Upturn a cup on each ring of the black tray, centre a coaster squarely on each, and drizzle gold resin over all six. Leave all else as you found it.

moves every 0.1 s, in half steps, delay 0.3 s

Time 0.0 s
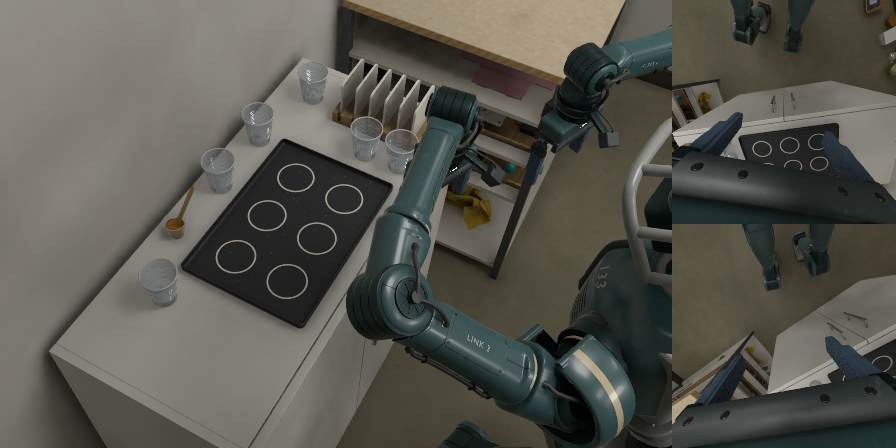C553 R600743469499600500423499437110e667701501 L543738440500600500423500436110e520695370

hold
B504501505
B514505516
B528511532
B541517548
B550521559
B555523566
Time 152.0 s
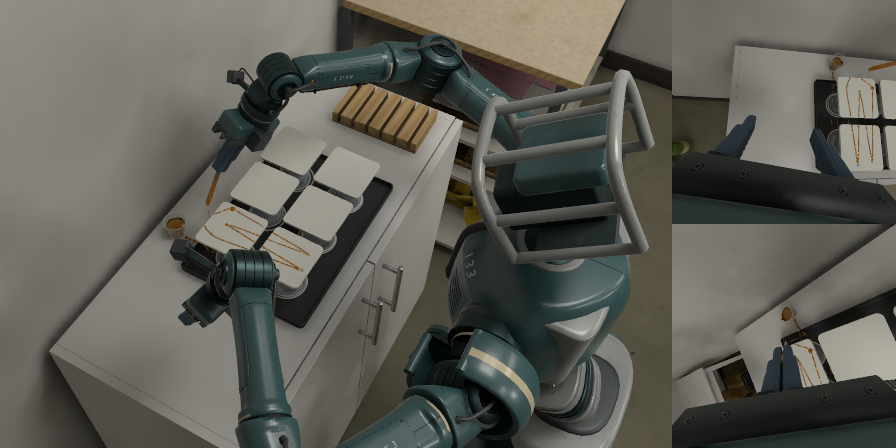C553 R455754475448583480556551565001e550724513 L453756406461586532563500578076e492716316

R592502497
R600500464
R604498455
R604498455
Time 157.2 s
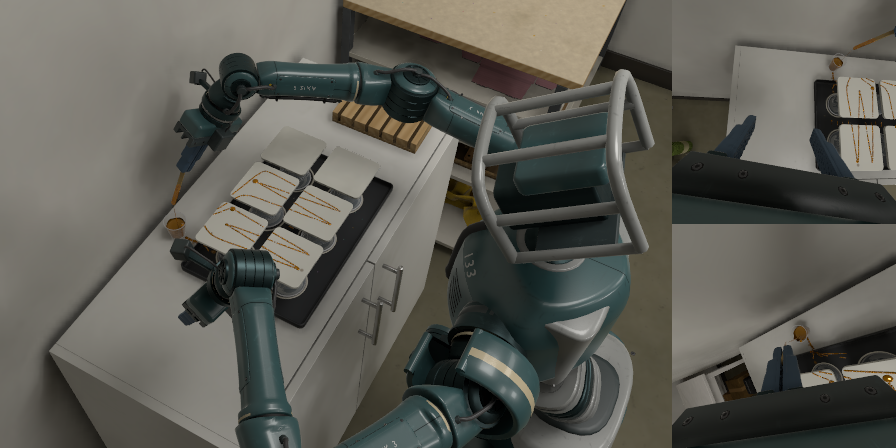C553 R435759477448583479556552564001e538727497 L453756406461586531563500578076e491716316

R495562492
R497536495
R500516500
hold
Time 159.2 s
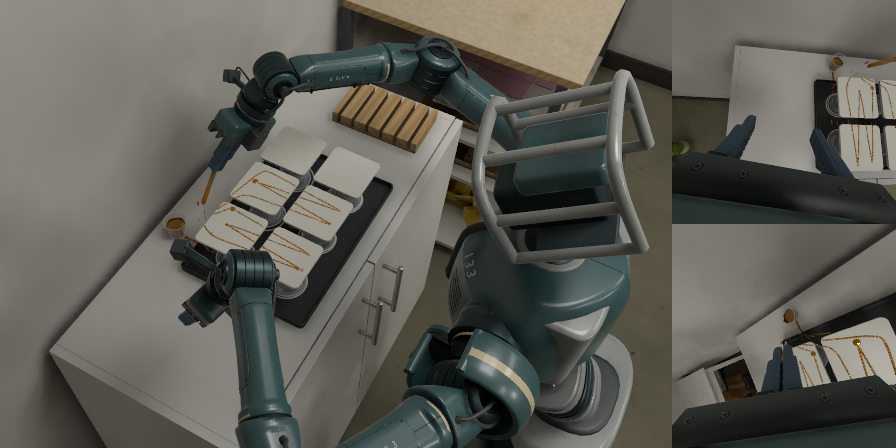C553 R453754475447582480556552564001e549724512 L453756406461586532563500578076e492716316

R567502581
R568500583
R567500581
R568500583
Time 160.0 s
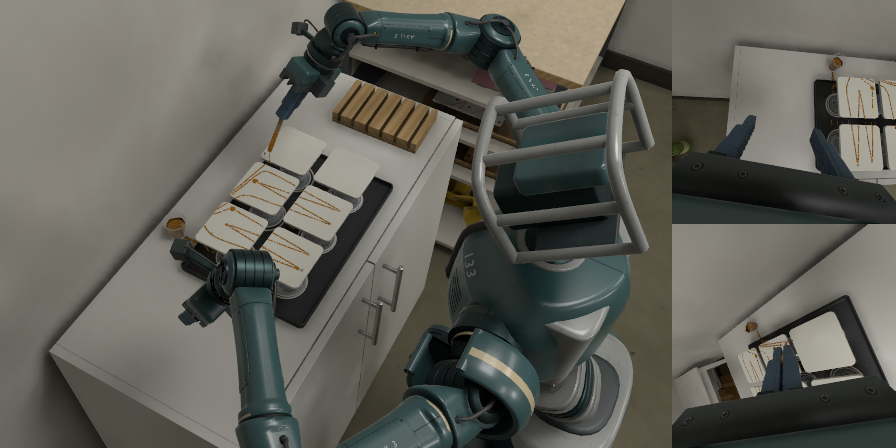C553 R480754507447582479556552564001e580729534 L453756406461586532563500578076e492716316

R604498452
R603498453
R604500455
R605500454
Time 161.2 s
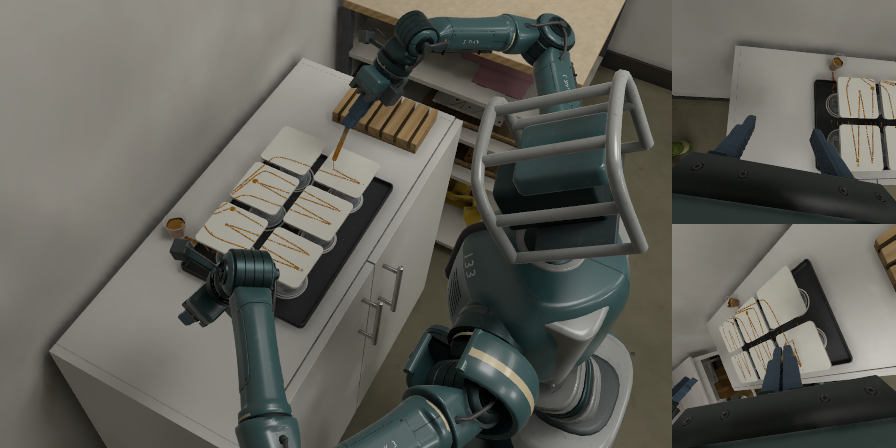C553 R509754504448583479556552565001e607731538 L453755406461586531563500578076e492716316

R455500537
R530498495
R587494465
R604496455
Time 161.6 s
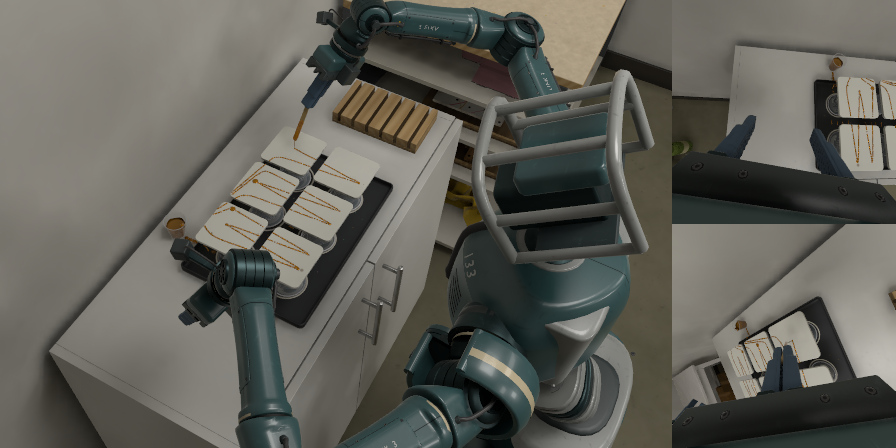C553 R492754515448583479556552565001e592730537 L453756406461586531563500578076e491716316

R603500453
R604500455
R605500454
R607500452
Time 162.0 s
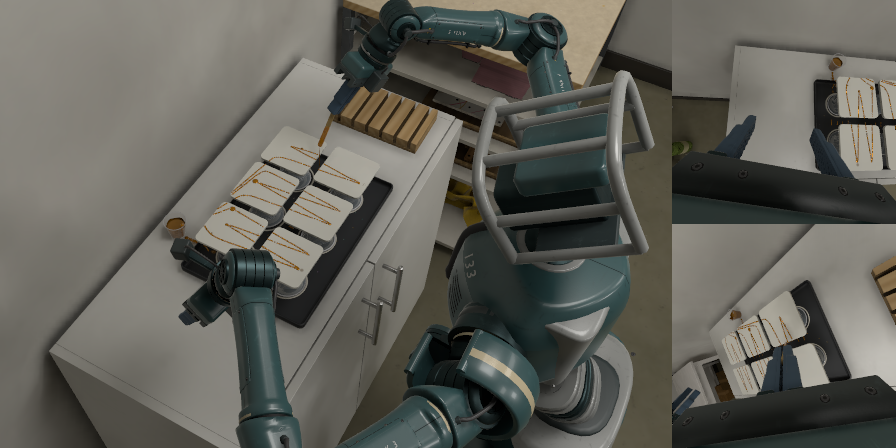C553 R507754510447583480556552565001e603731538 L453755406461586532563500578076e492716316

R577500464
R536500482
hold
R500500500
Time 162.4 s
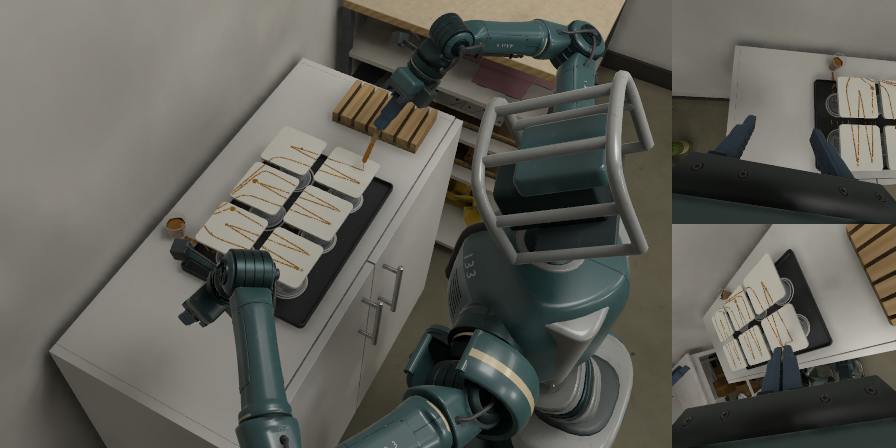C553 R529754501447583480556552565001e622734537 L453756406461586532563500578076e492716316

hold
R477500516
R439500542e451488509
R412502559e429484511
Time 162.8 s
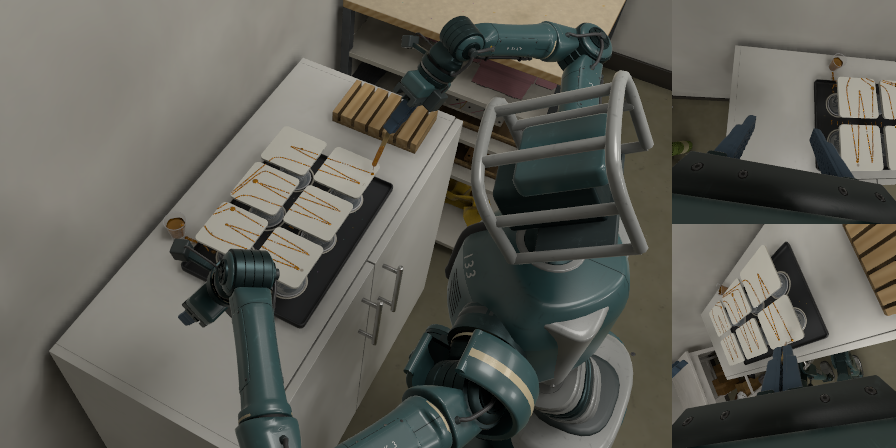C553 R531754499448583480556552565001e626735536 L453756406461587531563500578076e492716316

R404500565e424486510
R405500566e422492506
R406500565e421492502
R406502565e421492497
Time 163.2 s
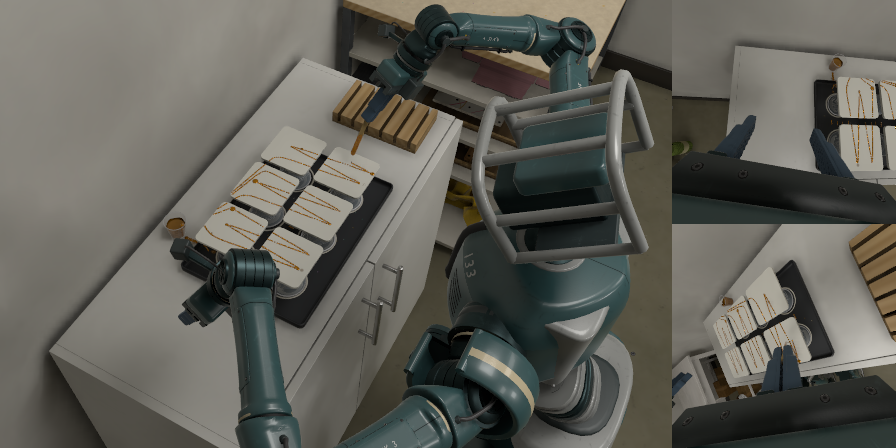C553 R518754508448583479556551565001e617733538 L453756406461586531563500578076e492716316

R405500563
R413500526
R425500466
R430500426
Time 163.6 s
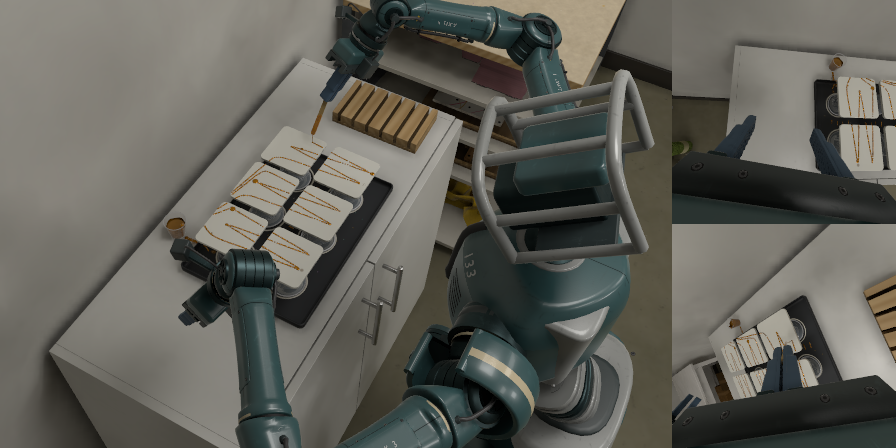C553 R498754522448583479556552564001e601731538 L453756406461586531563500578076e492716316

R434498412
R434500412
R435500413
R434500412e426478461
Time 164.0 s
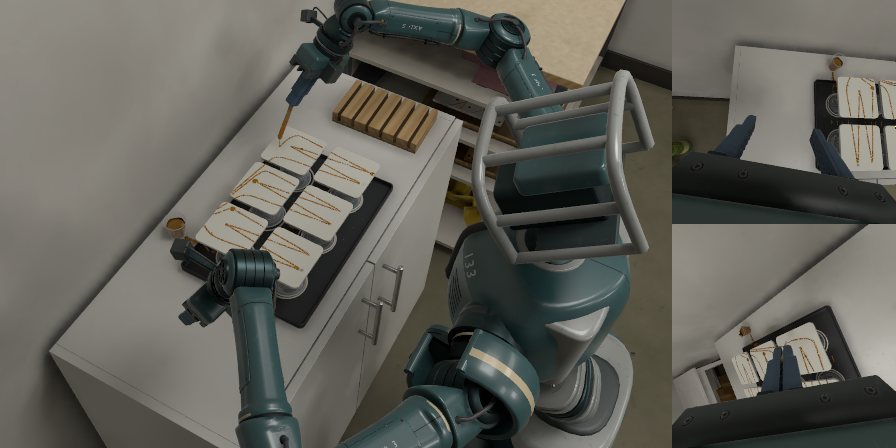C553 R482754514448583479556551565001e585729535 L453756406461586531563500578076e491716316

R434498412e428478455
R436498412e431488453
R436500412e430492447
R437500414
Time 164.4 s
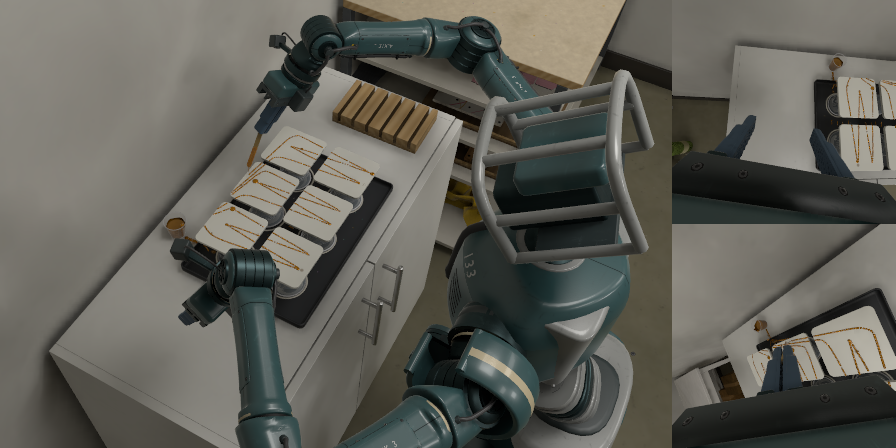C553 R470754498448583479556552564001e569726529 L453756406461587531563500578076e492716316

R435500413
R428500441
R421500486
R419508522
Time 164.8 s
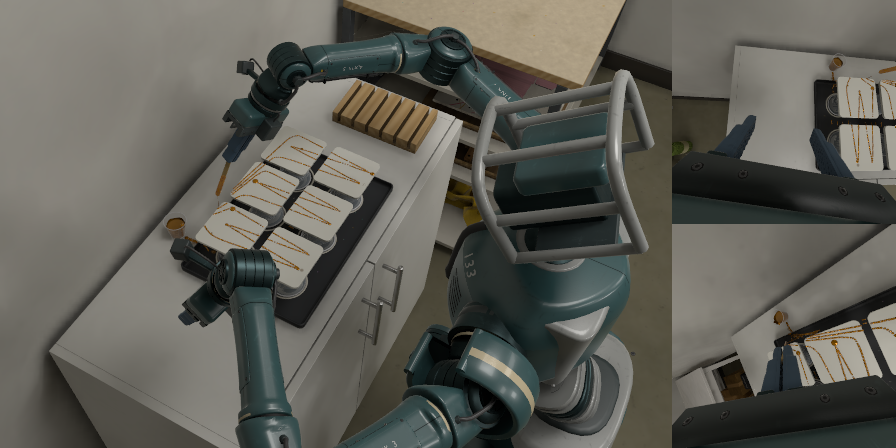C553 R455754477448583479556552565001e554724517 L453756406461586531563500578076e492716316

R427522534
R450552529
R477584516
R494596509499500503500
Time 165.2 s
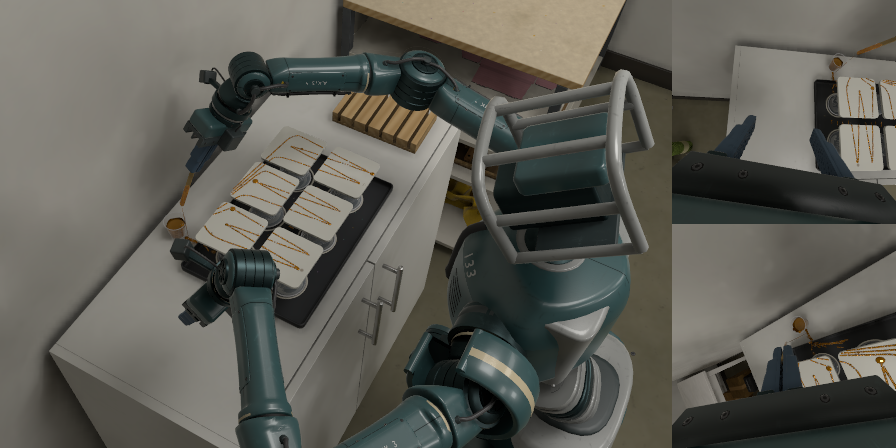C553 R439755475448583479557551564001e541724502 L453756406461587531563500578076e492716316

R498588501496500505500
R499570498493500507500
R500554500489500512500
R500536500490500511500
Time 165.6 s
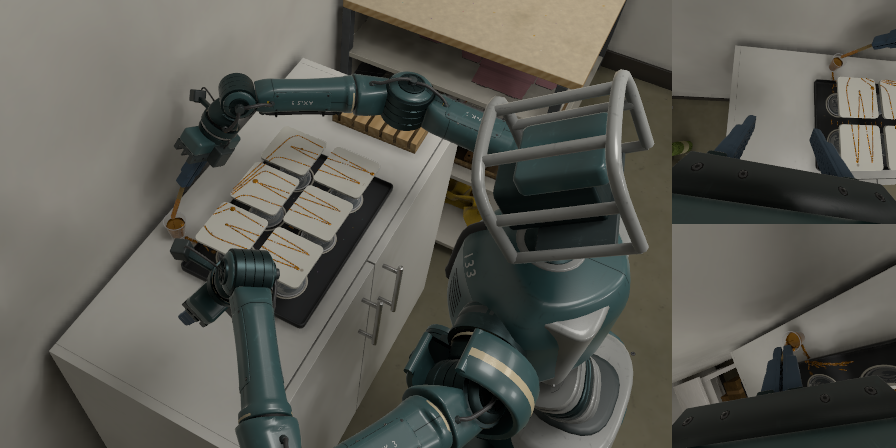C553 R434771477447582478556553564001e537733497 L453756406461587531563500578076e492716316

R500520500493500507500
R499506498
R500504500498500501529
hold
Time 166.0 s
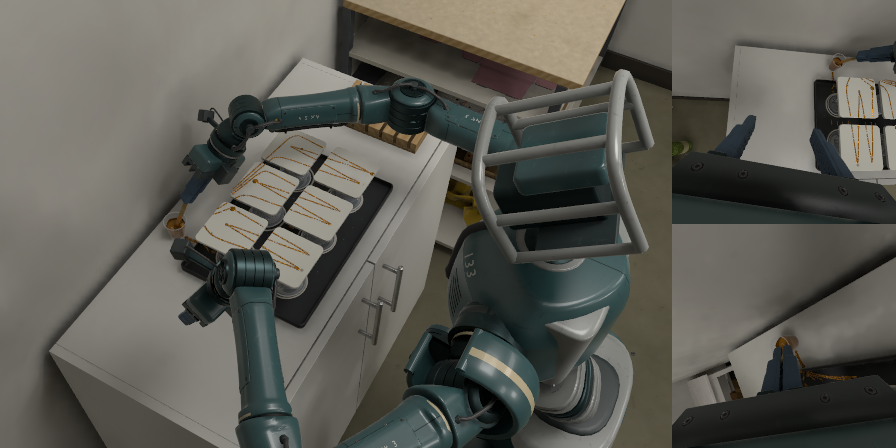C553 R434782477442577473552560560001e540741503 L453756406461586531563500578076e492716316

R500502500
hold
hold
hold
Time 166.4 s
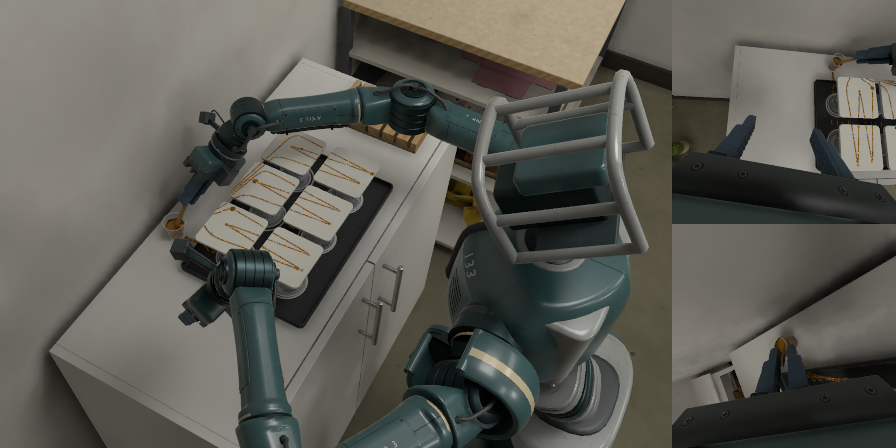C553 R434782477441576472552562559015e541743504 L453756406461586531563500578076e492716316

hold
R503496501
R507490503
R518474510
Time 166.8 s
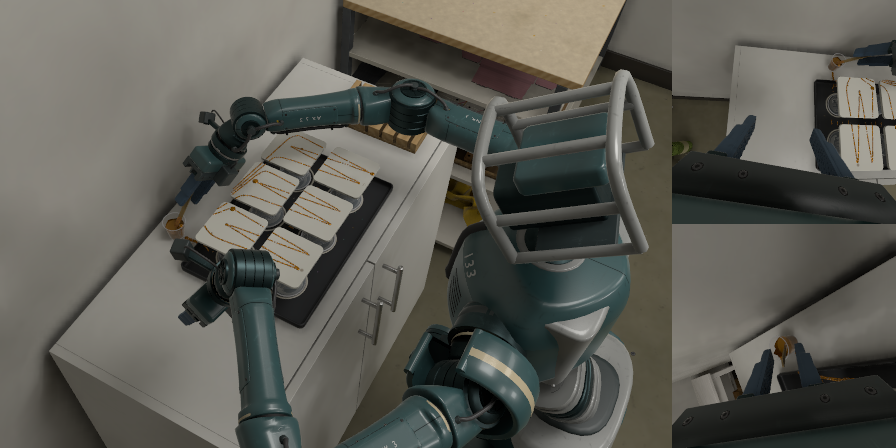C553 R434782477441576472552562559030e541743504 L453756406461586531563500578076e492716316

R533458515500500500534
R545438512
R553422505
R552416496
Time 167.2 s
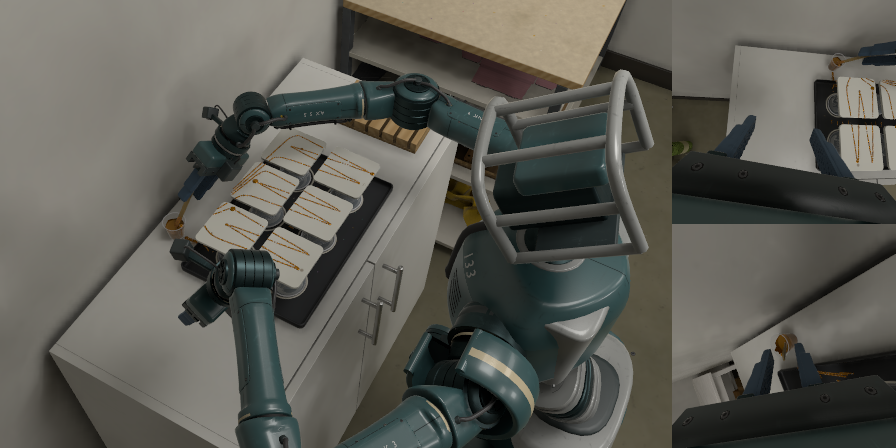C553 R435780478441576472552562559030e542741506 L453756406461587531563500578076e492716316

R547422485
R536440482
R520464487
R508484495
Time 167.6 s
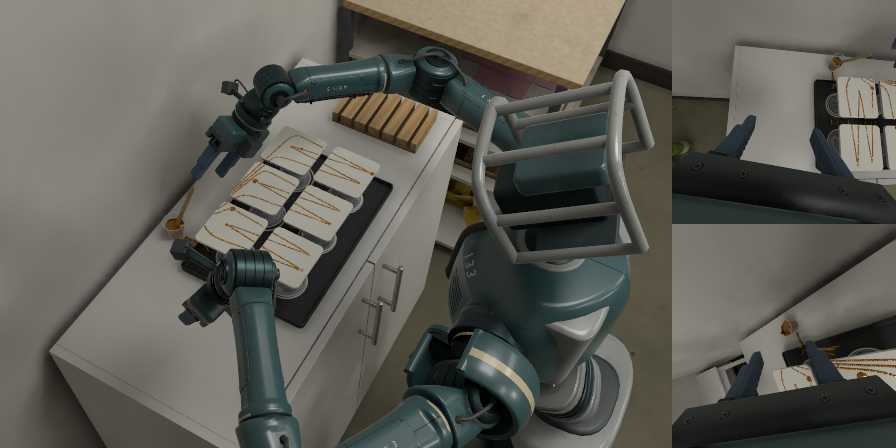C553 R447763479441576472551562560063e550733515 L453756406461586532563500578076e492716316

R503494498
hold
hold
hold
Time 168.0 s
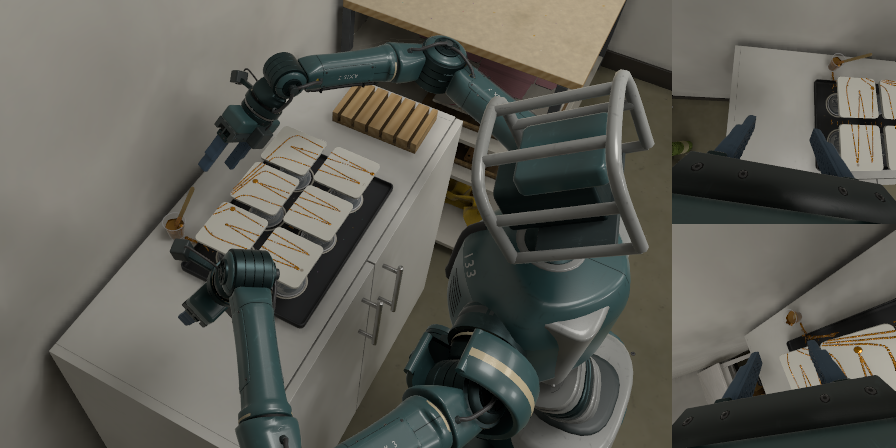C553 R451756476441576472551562560064e553729517 L453756406461587531563500578076e492716316

hold
hold
hold
hold
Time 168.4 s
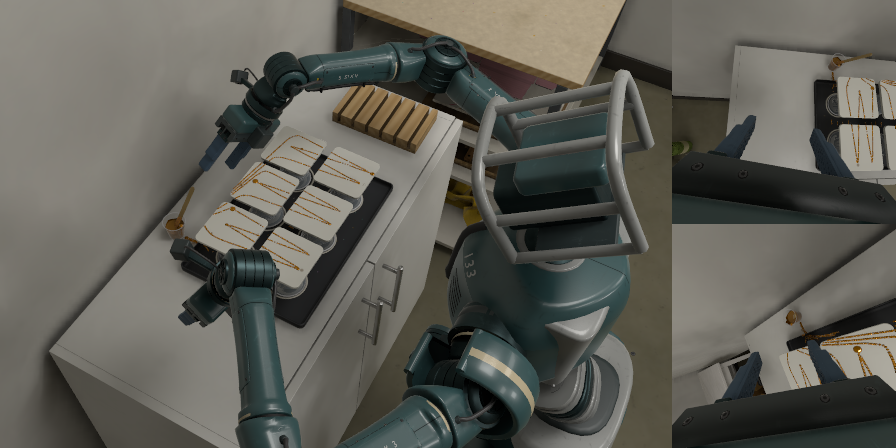C553 R451756477441576472551562560064e553729517 L453756406461586531563500578076e492716316

hold
hold
hold
hold
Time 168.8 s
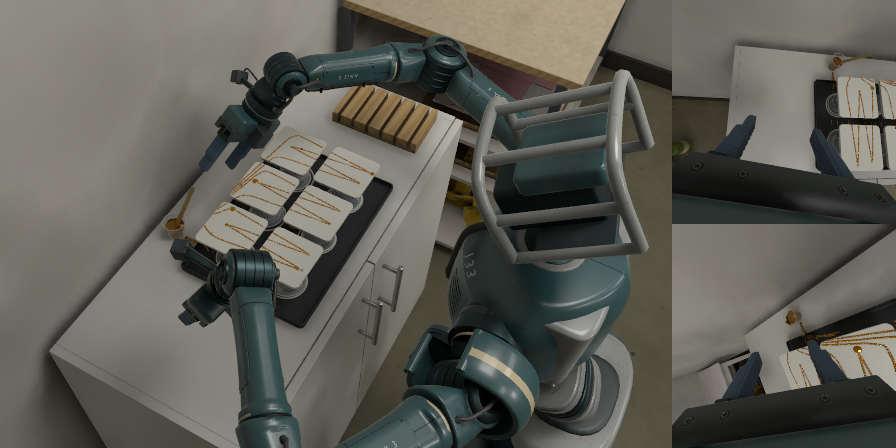C553 R451756477441576472551562560064e553729517 L453756406461586531563500578076e492716316

hold
hold
hold
hold
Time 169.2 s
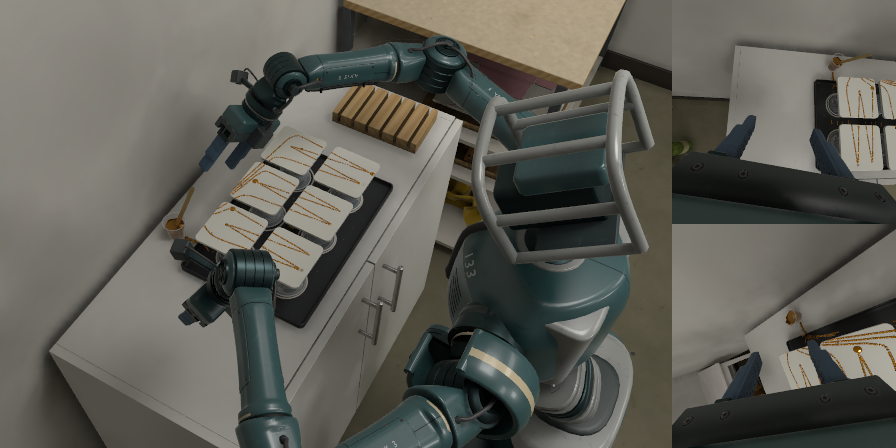C553 R451756476441576472551562560064e553729517 L453756406461586531563500578076e492716316

hold
hold
hold
hold
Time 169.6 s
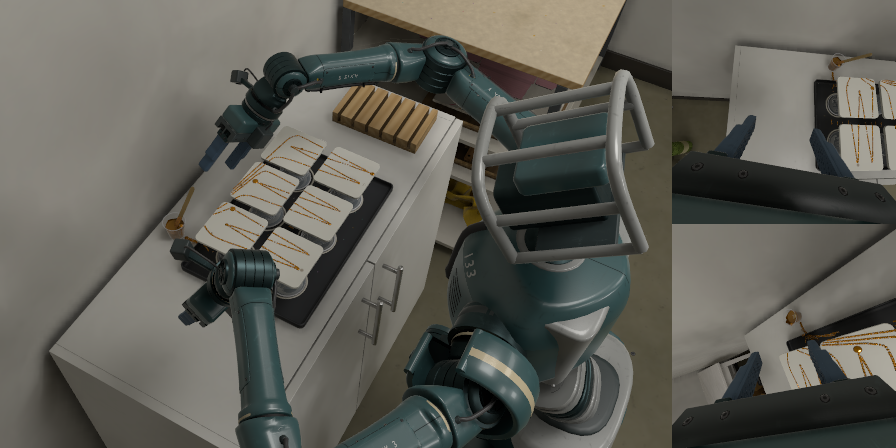C553 R451756476441576472551562560064e553729517 L453756406461586531563500578076e492716316

done
